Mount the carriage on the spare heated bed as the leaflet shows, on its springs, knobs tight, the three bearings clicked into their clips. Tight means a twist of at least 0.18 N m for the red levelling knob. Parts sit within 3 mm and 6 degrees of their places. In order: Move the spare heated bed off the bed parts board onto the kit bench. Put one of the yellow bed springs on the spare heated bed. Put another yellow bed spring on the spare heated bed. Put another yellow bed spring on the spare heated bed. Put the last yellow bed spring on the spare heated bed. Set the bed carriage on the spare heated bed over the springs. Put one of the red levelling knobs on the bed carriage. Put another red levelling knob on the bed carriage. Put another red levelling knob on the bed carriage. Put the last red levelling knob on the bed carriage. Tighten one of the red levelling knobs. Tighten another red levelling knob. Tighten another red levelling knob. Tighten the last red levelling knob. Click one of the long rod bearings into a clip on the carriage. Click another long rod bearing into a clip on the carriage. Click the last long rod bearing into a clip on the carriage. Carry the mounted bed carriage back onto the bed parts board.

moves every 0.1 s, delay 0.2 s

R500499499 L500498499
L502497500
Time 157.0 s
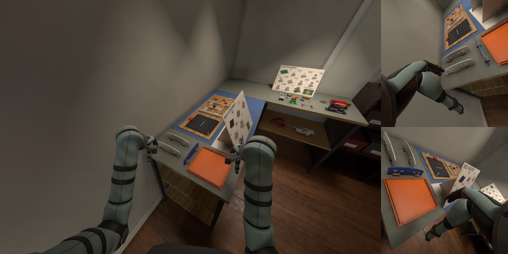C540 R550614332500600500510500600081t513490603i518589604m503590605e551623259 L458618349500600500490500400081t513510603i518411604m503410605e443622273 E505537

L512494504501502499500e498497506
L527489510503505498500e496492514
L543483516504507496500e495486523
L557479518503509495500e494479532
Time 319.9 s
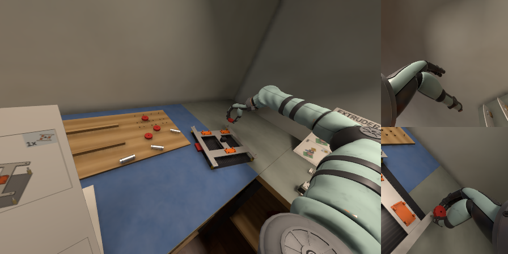C535 R576573391500600500449499586025t514520604i520558606m505557605e609526301 L360504230445571544554570454079t512507604i518415606m503415605e414520133 E458520

R500509500
R500507499
R500505499
R500503499
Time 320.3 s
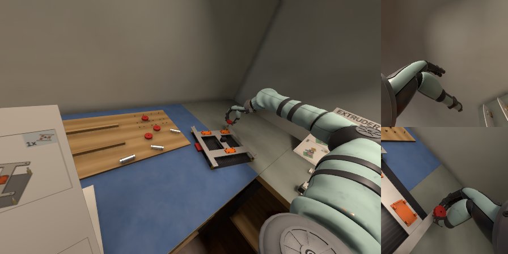C535 R576577392500600500449499586025t514520604i520558606m505557605e609526302 L360504230445571544554570454079t512507604i518415606m503415605e414520133 E458520

R500503499
R500503499
R500502499
hold
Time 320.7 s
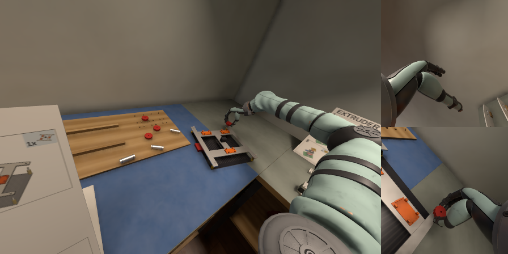C535 R576579392500600500449499586025t514520604i520558606m505557605e609527302 L360504230445571544554570454079t512507604i518415606m503415605e414520133 E458520

hold
hold
Rt500504499i500497499m500499499
Rt500501500i500499500m500499500
Rt500499500i500501500m500501500
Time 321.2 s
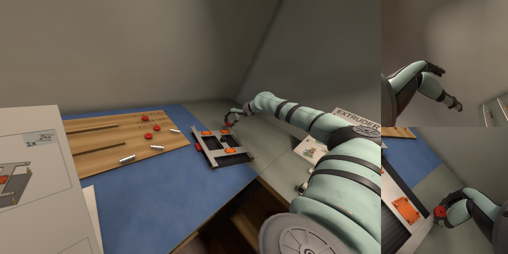C535 R576580392500600500449499586025t514520604i520558606m505557605e609527302 L360504230445571544554570454079t512507604i518415606m503415605e413520134 E458520

Rt500499500i500502500m500502500
Rt500498500i500503500m500503500
Rt501497500i500503500m500503500
Rt500494500i500508500m500507500
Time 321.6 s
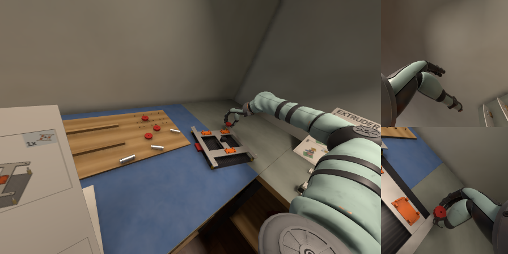C535 R576580392500600500449499586029t513518605i520559606m505559605e609527302 L360504230445571544554570454079t512507604i518415606m503415605e414520133 E458520

Rt500496500i500506499
hold
Ri500501499
hold
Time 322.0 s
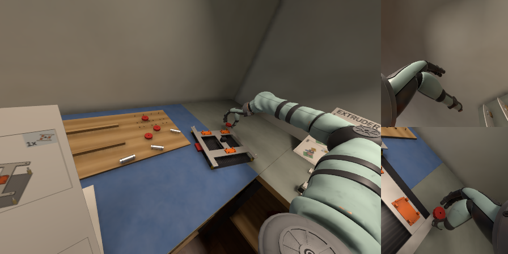C535 R576580392500600500449499586040t513513605i520566606m505565605e609527302 L360504230445571544554570454079t512507604i518415606m503415605e414520133 E458520

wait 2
R500497499
R500493499
R500486499
R490484494500498500500
R473486485500495500500
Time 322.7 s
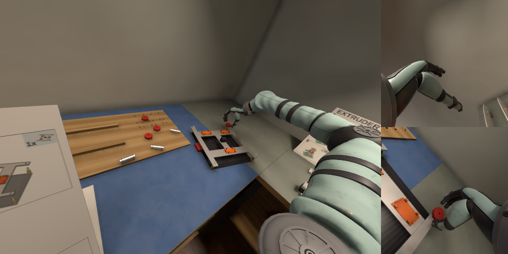C535 R576578392499600500449499586041t513513605i520566605m505566605e609527302 L360504230445571544554570454079t512507604i518415606m503415605e414520133 E458520

R458490478500492500500
R448495475500490500500
R444498473500490500500
R443499473500490500500
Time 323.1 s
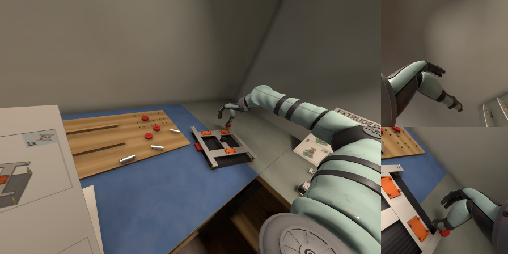C535 R562573385500600501442499581041t513513605i520566605m505566605e609525301 L360504230445571544554570454079t512507604i518415606m503415605e414520134 E458520

R443499473499489501500
R444498472499489501500
R444498472500490500500
R443498473500490501500
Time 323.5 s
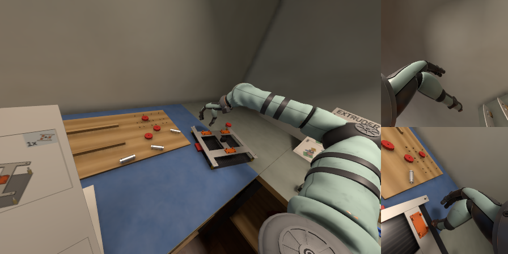C535 R537573374500600500430500571041t513513605i520566605m505566605e606526305 L360504230445571544554570454079t512507604i518415606m503415605e414520134 E458520

R443498473500489501500e475509524
R444499473500489500500e471506524
R444498472500490500500e466507525
R444498472500490501500e462508524
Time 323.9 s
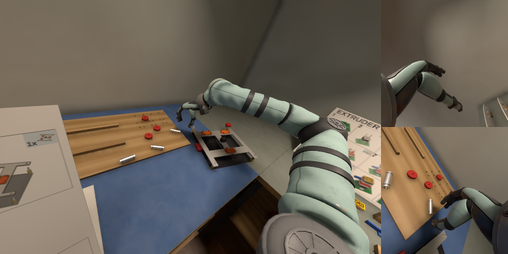C535 R512573362500600501420500559041t513513605i520566605m505566605e598530314 L360504230445571544554570454079t512507604i518415606m503415605e414520133 E458520

R448503475500490501500
R455510478500491501500
R468514484500494501500
R486516492
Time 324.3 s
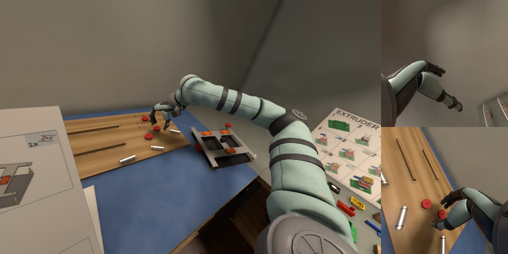C535 R488575351500600500412500547041t513513605i520566605m505566605e583533324 L360505230445571544554570454079t512507604i518415606m503415605e414520134 E458520

R498512497
R501505499
hold
hold
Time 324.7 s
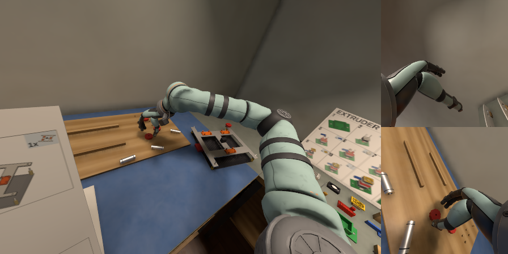C535 R482581348500600501410500543041t513513605i520566605m505566605e576536327 L360505230445571544554570454079t512507604i518415606m503415605e414520133 E458520

hold
hold
R502498500
hold
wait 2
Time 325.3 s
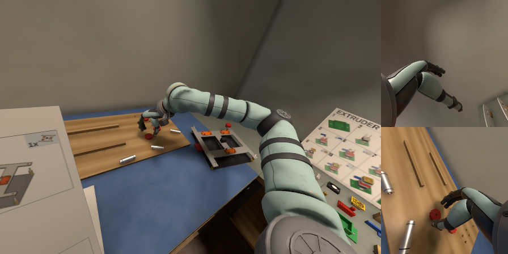C535 R482581348500600501410499543041t513513605i520566605m505566605e576536327 L360505230445571544554570454079t512507604i518415606m503415605e414520133 E458520

R502505500
R502511501
R501513501
R501511500
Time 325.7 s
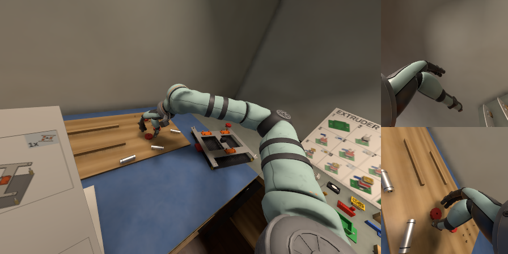C535 R482583349500600501410499543041t513513605i520566605m505566605e577537327 L360505230445571544554570454079t512507604i518415606m503415605e414520133 E458520

R501506499
hold
hold
hold
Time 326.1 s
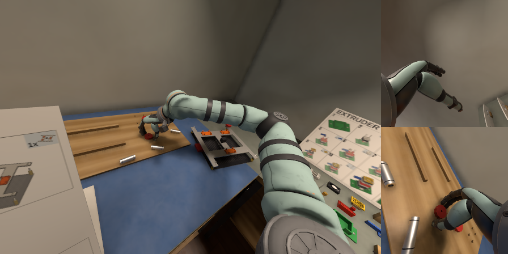C535 R482587349500600500410499543041t513513605i520566605m505566605e577539327 L360505230445571544554570454079t512507604i518415606m503415605e414520133 E458520

Rt499505500i500495500m500495500
hold
Rt500505500m500495500
Rt500505500i500496500m500495500
Rt500504500i500496500m500495500
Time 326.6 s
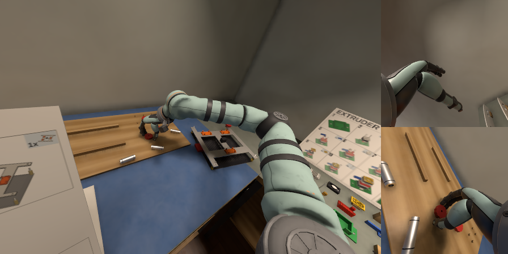C535 R482587349500600500410499543033t512517605i520562605m505562605e577539327 L360505230445571544554570454079t512507604i518415606m503415605e414520133 E458520

Rt500504500i500496500m500495500
Rt500500499i500496500m500501500
Rt500503499i499500500m500499499
Rt501508499i499499500m500497499
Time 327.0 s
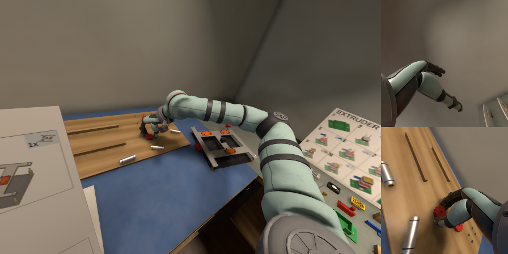C535 R482587349500600501410499543027t513519605i520559605m505558606e577539327 L360505230445571544554570454079t512507604i518415606m503415605e414520133 E458520

Rt501510498i499498499m500495498
Rm500496499
Ri500496499m500495499
R501494499
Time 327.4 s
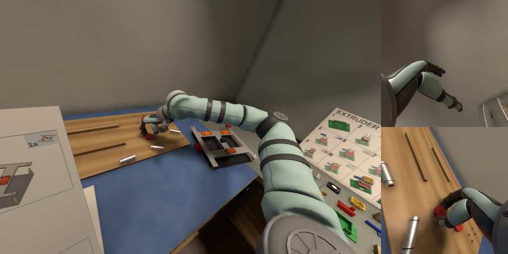C535 R482587349500600501410499543025t513521604i520559605m505558605e577539327 L360505230445571544554570454079t512507604i518415606m503415605e414520133 E458520

R501486499
R501476499
R501467500
R509464504
